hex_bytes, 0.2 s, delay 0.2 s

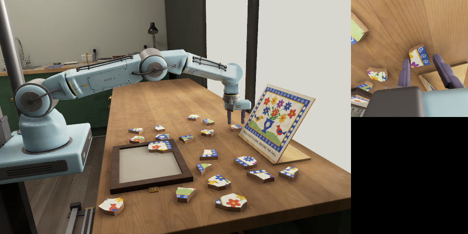R 215 361 1031, 0 100 0, 100 0 0, 45. Base. Camera 397, -2 30 95, 100 5 0

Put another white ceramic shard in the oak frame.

7FE7FD8187F58157FEF48800800800
